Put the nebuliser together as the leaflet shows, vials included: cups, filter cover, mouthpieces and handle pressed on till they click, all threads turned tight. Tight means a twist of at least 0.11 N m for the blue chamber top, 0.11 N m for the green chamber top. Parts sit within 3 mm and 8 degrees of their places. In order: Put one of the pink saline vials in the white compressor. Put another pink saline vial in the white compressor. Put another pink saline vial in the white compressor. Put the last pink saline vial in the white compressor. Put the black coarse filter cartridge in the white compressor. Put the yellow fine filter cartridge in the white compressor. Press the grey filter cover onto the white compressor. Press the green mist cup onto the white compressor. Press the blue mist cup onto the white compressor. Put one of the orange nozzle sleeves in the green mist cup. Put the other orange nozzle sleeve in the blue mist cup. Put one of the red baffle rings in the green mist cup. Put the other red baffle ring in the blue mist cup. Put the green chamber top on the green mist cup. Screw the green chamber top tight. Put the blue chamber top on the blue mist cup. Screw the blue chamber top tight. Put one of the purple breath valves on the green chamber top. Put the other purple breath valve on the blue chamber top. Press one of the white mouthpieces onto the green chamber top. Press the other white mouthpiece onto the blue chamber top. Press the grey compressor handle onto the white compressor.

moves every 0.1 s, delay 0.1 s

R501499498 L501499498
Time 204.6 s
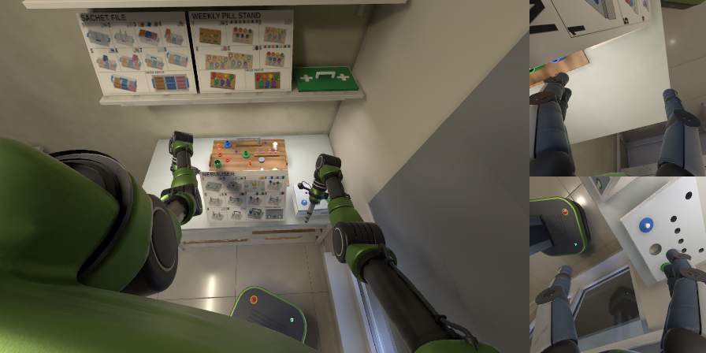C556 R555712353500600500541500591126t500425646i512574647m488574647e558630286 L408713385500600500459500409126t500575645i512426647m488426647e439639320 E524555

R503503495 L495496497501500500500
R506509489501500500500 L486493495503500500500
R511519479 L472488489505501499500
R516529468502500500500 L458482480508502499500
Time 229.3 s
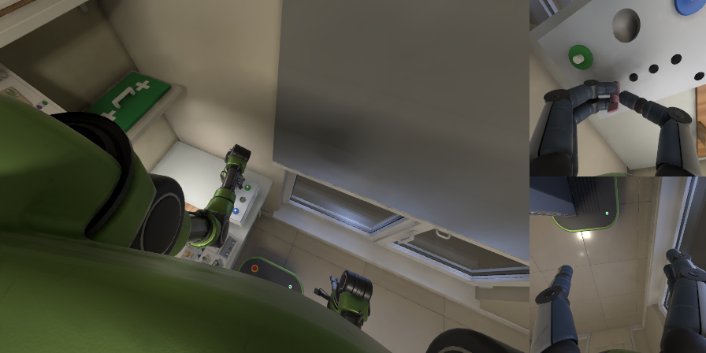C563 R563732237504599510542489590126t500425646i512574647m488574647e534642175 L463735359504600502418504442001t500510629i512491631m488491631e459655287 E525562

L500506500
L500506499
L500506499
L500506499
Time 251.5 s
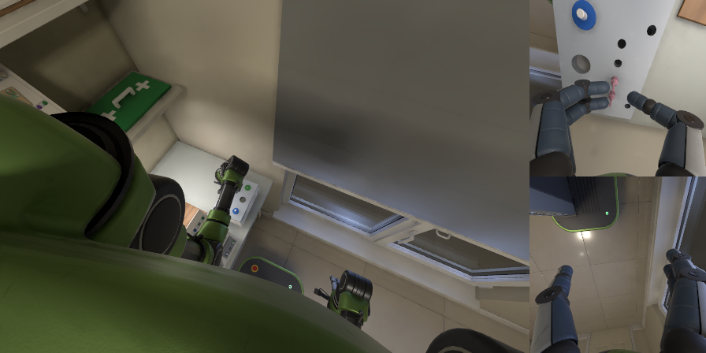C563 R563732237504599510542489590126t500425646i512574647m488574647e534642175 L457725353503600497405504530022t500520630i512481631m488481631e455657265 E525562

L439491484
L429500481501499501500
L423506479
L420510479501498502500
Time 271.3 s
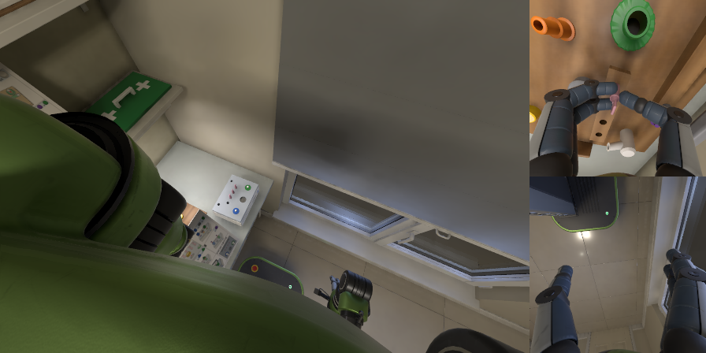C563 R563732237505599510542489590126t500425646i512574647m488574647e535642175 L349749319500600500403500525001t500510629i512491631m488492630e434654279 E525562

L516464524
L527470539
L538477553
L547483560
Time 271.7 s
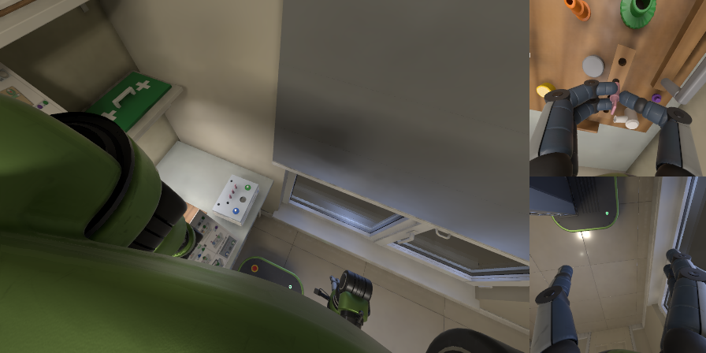C562 R563732237505599510542489590126t500425646i512574647m488574647e535642175 L355739329500600500403500525001t500510629i512491631m488492630e440655279 E525562

L555485562500499500500
L561486559
L567485553
L571484547501498499500
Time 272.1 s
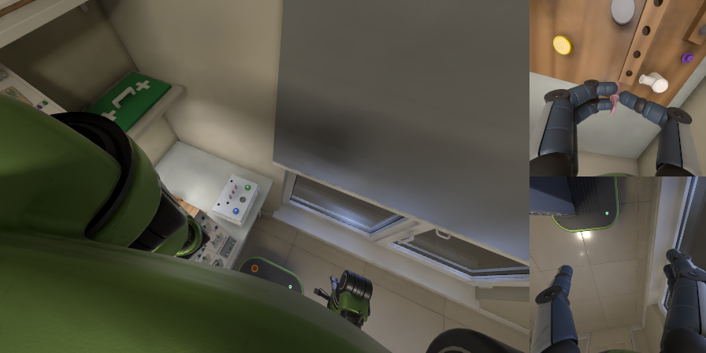C563 R563732237505599510542489590126t500425646i512574647m488574647e535642175 L374735348499600500403499524001t500510629i512491631m488492630e445655281 E525562

L577484537
L581484527501498499500
L584484515
L585484505500498499500
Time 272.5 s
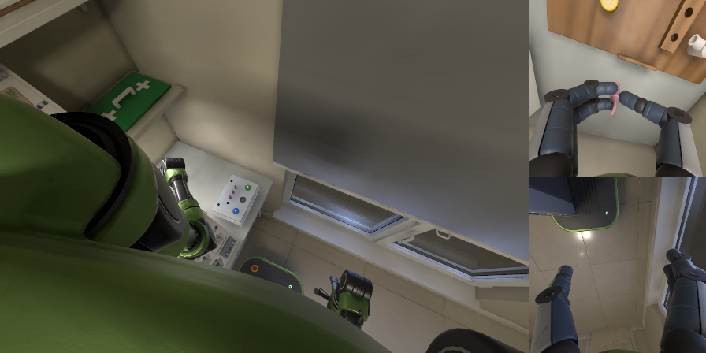C563 R563732237505599510542489590126t500425646i512574647m488574647e535642175 L399730359499600501402499522001t500510629i512491631m488492630e451656277 E525562

L585485493
L584485484500498499500
L582486474
L578487468
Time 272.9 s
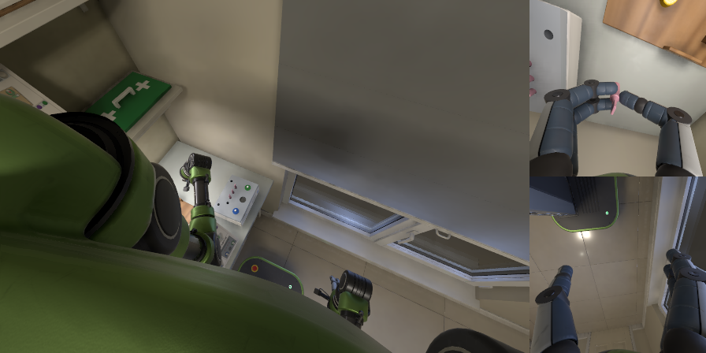C563 R563732237505599510542489590126t500425646i512574647m488574647e534642175 L426725356499600501402499520001t500510629i512491631m488492630e456657267 E525562

L571489464
L563493464
L551501468
L539511474499500499500
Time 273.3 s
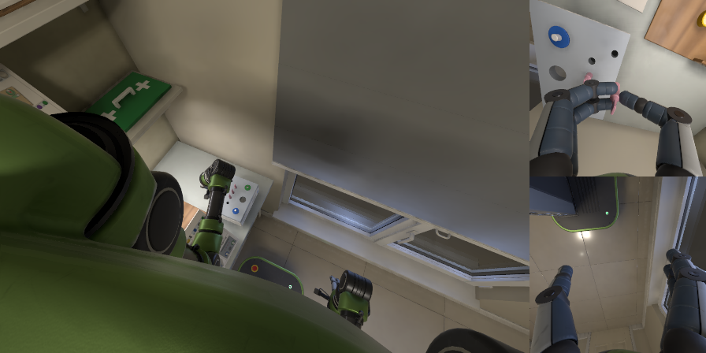C562 R563732237505599510542489590126t500425646i512574647m488574647e534642175 L447722345499600501402498520001t500510629i512491631m488492630e454656256 E525562

L525519482
L513524490
L506523495
L502520498
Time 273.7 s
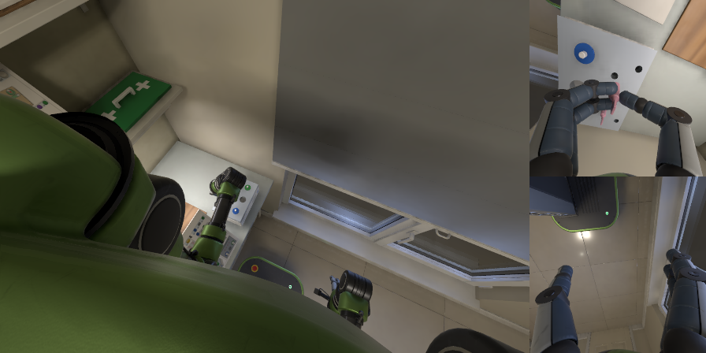C563 R563732237505599510542489590126t500425646i512574647m488574647e534642175 L454729340499600501402499520001t500510629i512491631m488492630e452656255 E525562

L501513499
hold
L500503500
hold
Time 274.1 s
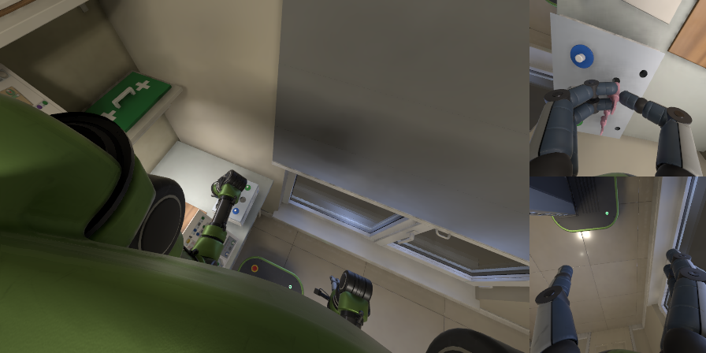C563 R563732237504599510542489590126t500425646i512574647m488574647e534642175 L454732340499600500402499520001t500510629i512491631m488492630e452656255 E525562

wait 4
L499500499
hold
hold
hold
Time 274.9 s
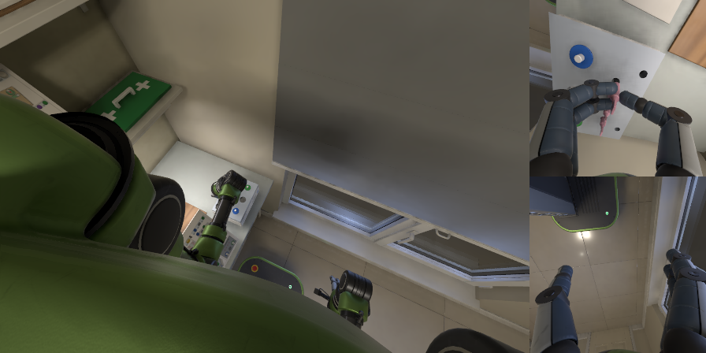C563 R563732237504599510542489590126t500425646i512574647m488574647e534642175 L454732340500600500402499520001t500510629i512491631m488492630e452656255 E525562

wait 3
L500500499500498499500
L500501499500495498500
L499502499499493498500
L499502499499493498500
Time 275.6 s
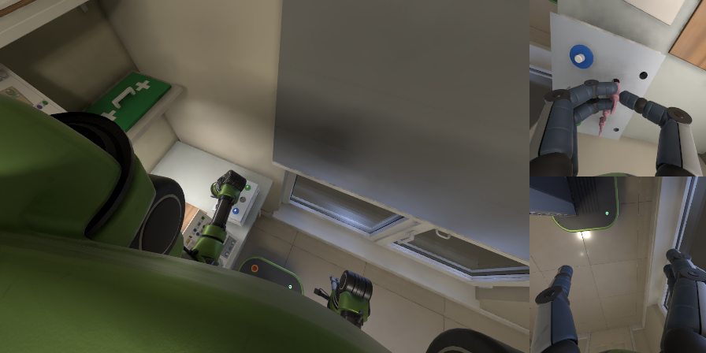C562 R563732237504599510542489590126t500425646i512574647m488574647e534642175 L454733340501600500401501516001t500510629i512491631m488492630e453656255 E525562

L500503499499495498500
L500504499
L500506500
L500507500
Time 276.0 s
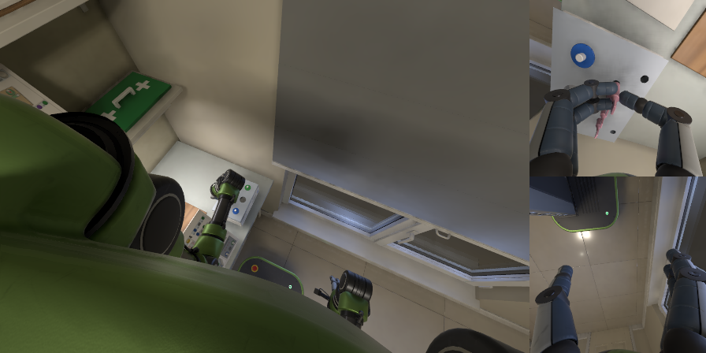C563 R563732237504599510542489590126t500425646i512574647m488574647e534642175 L454734340503600499401503511001t500510629i512491631m488492630e453656256 E525562

L500507500
L500507500
L500507499
L500508499
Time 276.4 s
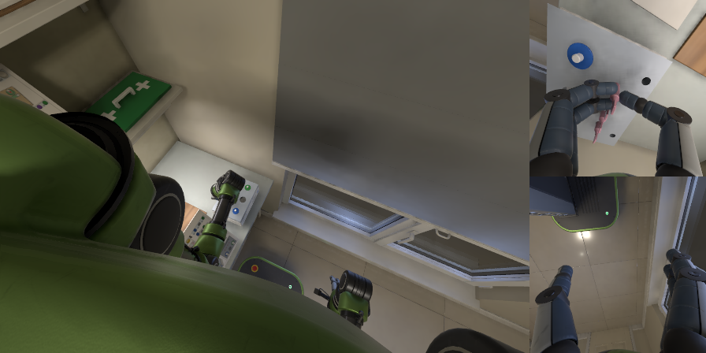C563 R563732237504599510542489590126t500425646i512574647m488574647e534642175 L454736340503600499401503511001t500510629i512491631m488492630e453656257 E525562

L500507499
L500506500
L500505500
L500505500
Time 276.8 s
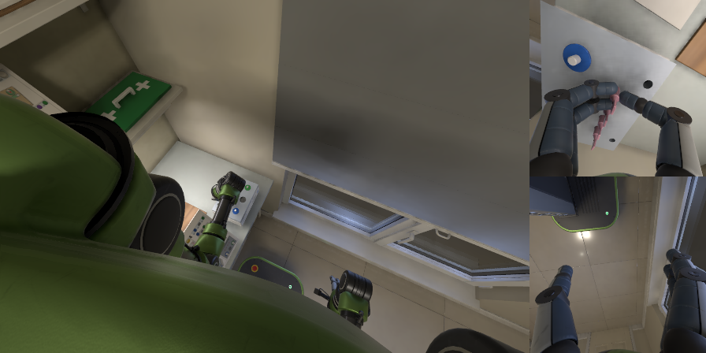C563 R563732237504599510542489590126t500425646i512574647m488574647e534642175 L454739340503600499401503511001t500510629i512491631m488492630e453656258 E525562

hold
L500502499
hold
hold
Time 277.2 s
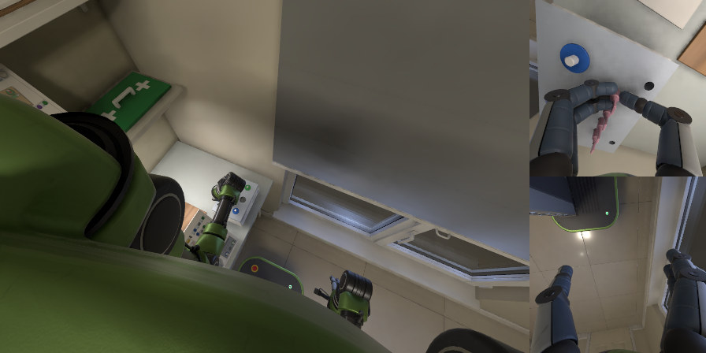C563 R563732237504599510542489590126t500425646i512574647m488574647e534642175 L454740340503600499401503511001t500510629i512491631m488492630e453656258 E525562

hold
L500501500
L500502500t500500499i500500499m500499500
L500503500t500504500i500496500m500496500
L500503500t500506500i500495500m500494500
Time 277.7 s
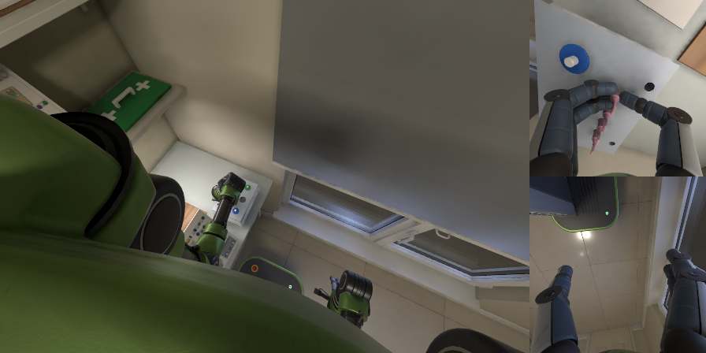C562 R563732237504599510542489590126t500425646i512574647m488574647e534642175 L454740340503600499401503511003t500511629i512491630m488491630e453656258 E525562

L500501500i500494501
L500499500t500505501m500496500
Lt500504502i500498500m500498500
Lt500504502
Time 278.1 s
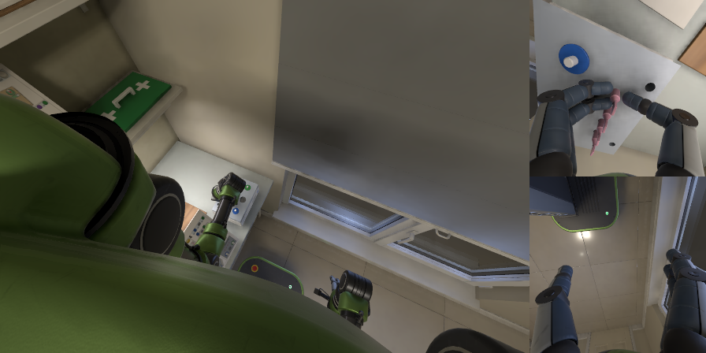C563 R563732237504599510542489590126t500425646i512574647m488574647e534642175 L454740340503600499401503511013t500515629i512485631m488485630e453656258 E525562

hold
hold
L499491499
L499480499t500501501
L500464500t500499500
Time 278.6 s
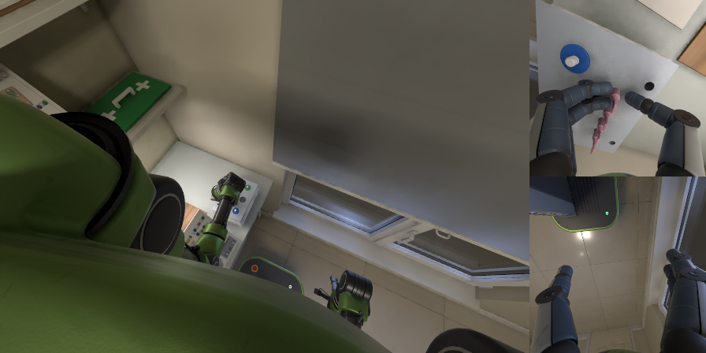C563 R563732237504599510542489590126t500425646i512574647m488574647e534642175 L454738340503600499401503511016t500518630i512485631m488485630e453656257 E525562

L499451500t500503499i500495500m500495500
L493441498t500512499i500487500m500487500
L483437495500498500500i500487500m500487500
L470438491500494500500t500509500i500490500m500490500
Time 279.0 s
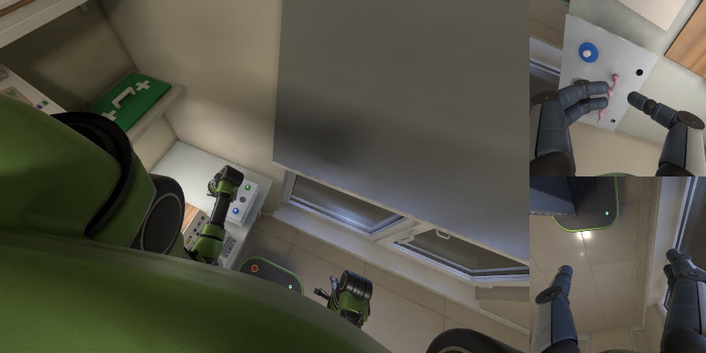C563 R563732237504599510542489590126t500425646i512574647m488574647e534642175 L452721339503600500401503511033t500526629i512476631m488476630e453656253 E525562

L459441488500488500500
L455450486500482500500
L455460484500477501500
L457475483499472501500
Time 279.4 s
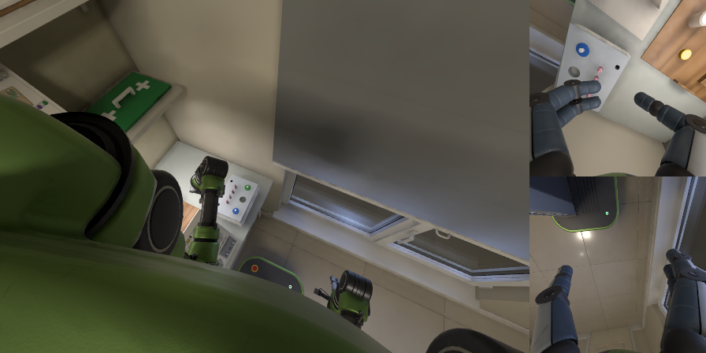C562 R563732237504599510542489590126t500425646i512574647m488574647e534642175 L439704336503600501400503494042t500530629i512471631m488471630e456655250 E525562

L458487482499467501500
L457495480501463501500
L456499477503461502500
L455500472505460504500
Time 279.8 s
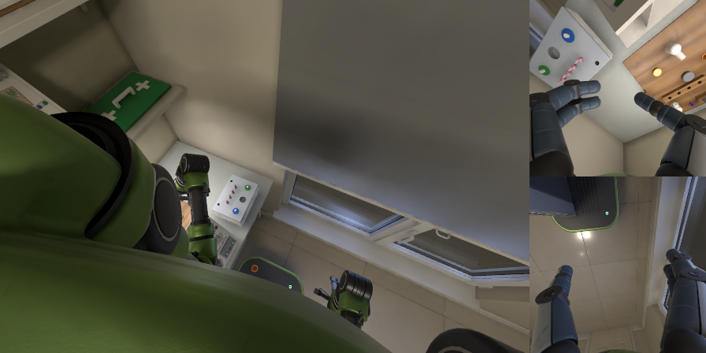C563 R563732237504599510542489590126t500425646i512574647m488574647e534642175 L425701329502600503410503457042t500530629i512471631m488471630e459655252 E525562

L455500468507460505500
L457500465509460506500
L459500463510460507500
L461500462510460507500
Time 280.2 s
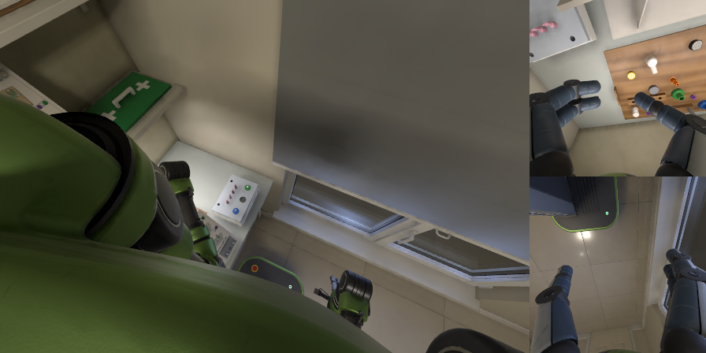C562 R563732237505599510542489590126t500425646i512574647m488574647e534642175 L410701319494599512437505423042t500530629i512471631m488471630e465655251 E525562

L463500461510460507500
L466500460510460506500
L468502459510460506500
L471508459509460504500
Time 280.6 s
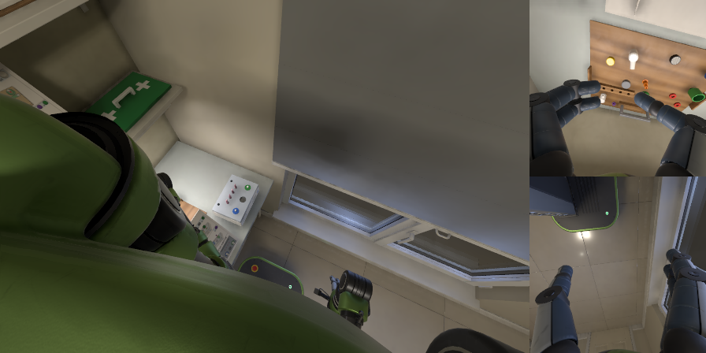C562 R563732237505599510542489590126t500425646i512574647m488574647e534642175 L398701307481597518476513404042t500530629i512471631m488471630e471654251 E525562

L475516461507461502500
L479522465506464499500
L483527469504468497500
L484533470502472495500
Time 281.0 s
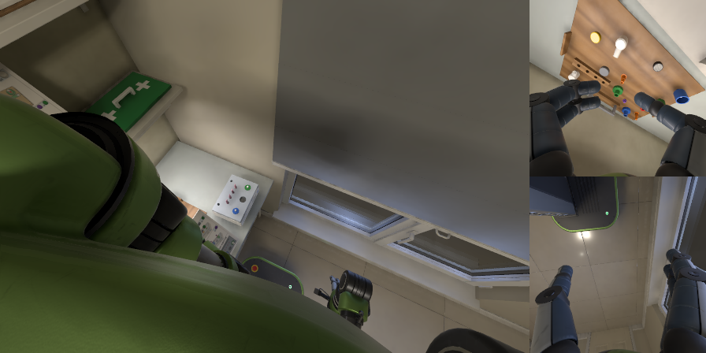C562 R563732237504599510542489590126t500425646i512574647m488574647e534642175 L391707295474595516516521403042t500530629i512471631m488471630e474654256 E525562

L484540468500474492500
L482548463498474489500
L482554458497473487500
L483556459496474486500
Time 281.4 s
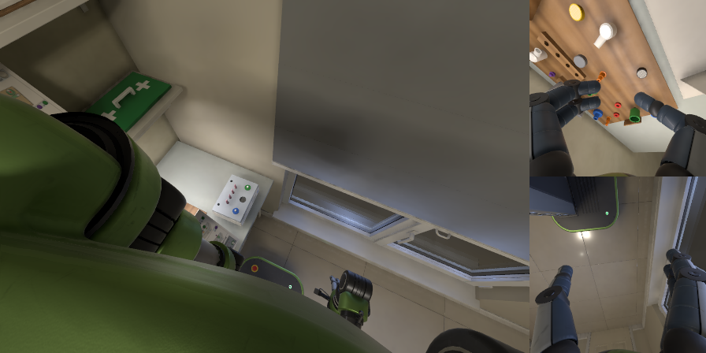C562 R563732237504599510542489590126t500425646i512574647m488574647e534642175 L385722284481598508546516413042t500530629i512471631m488471630e468656263 E525562

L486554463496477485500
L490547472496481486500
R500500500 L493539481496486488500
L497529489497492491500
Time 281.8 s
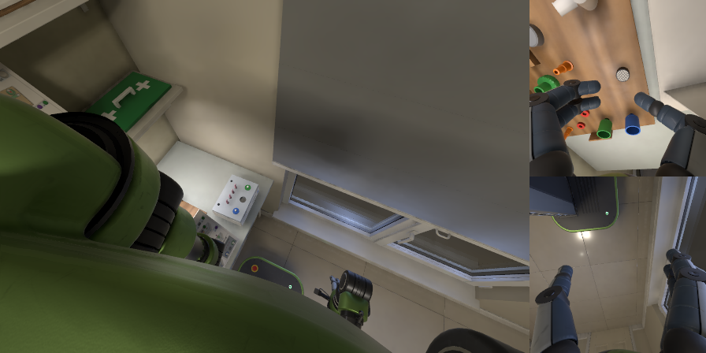C562 R563732237505599510542489590126t500425646i512574647m488574647e535642175 L382738274495600502566504425042t500530629i512471631m488471630e454657269 E525562

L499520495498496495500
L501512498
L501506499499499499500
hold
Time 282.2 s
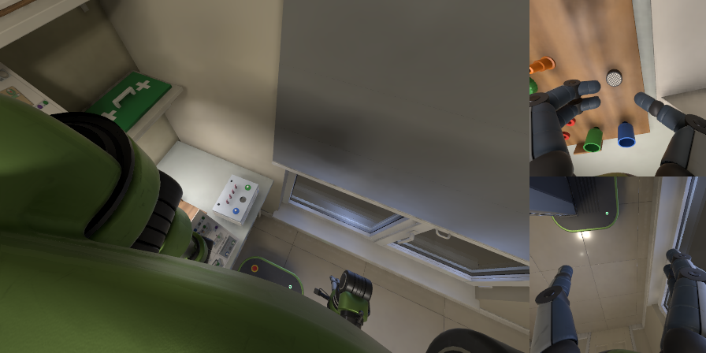C562 R563732237505599510542489590126t500425646i512574647m488574647e535642175 L382743272500600500569500427042t500530629i512471631m488471630e448657270 E525562

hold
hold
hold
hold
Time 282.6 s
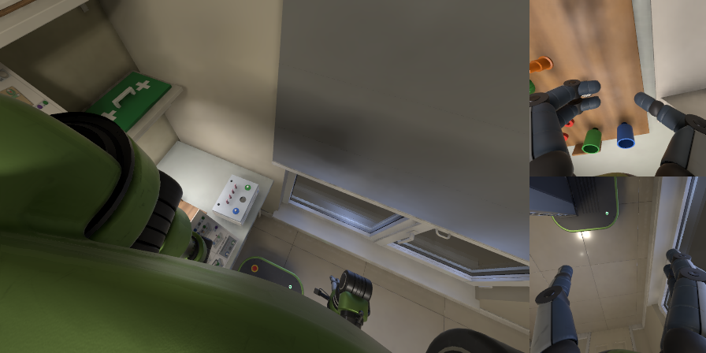C562 R563732237505599510542489590126t500425646i512574647m488574647e535642175 L381744272500600499569499428042t500530629i512471631m488471630e448656270 E525562

hold
L500498500
L499491501501501502500
L497480502501502505500
